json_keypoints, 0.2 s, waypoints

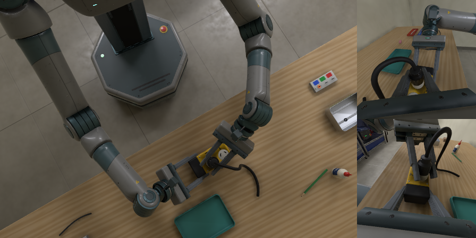R 708 30 824, -8 78 -62, 99 11 0, 70. L 722 56 880, 38 -74 -56, -89 -46 0, 39. Camera 635 -16 1841, -11 5 -99, 41 91 0
{"right": {"points": [718.5, -63.8, 899.0, 663.8, 24.7, 824.3, 753.2, 34.4, 824.3]}, "left": {"points": [675.8, 144.8, 946.7, 695.7, 42.8, 880.0, 748.0, 69.9, 880.1]}}

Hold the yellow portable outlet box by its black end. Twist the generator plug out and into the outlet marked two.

{"right": {"points": [717.1, -64.6, 897.8, 667.5, 24.8, 823.4, 746.7, 33.3, 823.5]}, "left": {"points": [676.2, 145.9, 946.4, 700.4, 46.0, 879.7, 743.9, 68.5, 879.8]}}
